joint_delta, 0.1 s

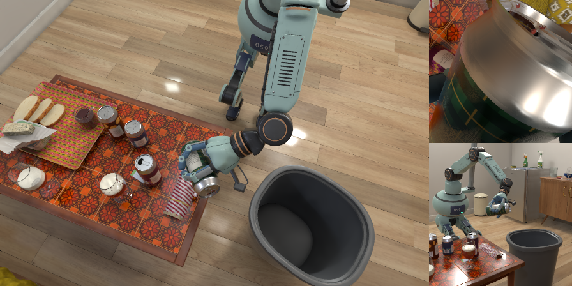R joints -9 44 73 100 -52 -50, 715 -73 736, 49 -69 -53, 16 -53 83, 27, tips 0 -37 145, 7 9 139, -10 14 141. Torso joints 60. Camera 901 53 1338, -43 -13 -89, -33 94 3

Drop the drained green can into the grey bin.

R460498513528500565486t500519495i497494498m505488496
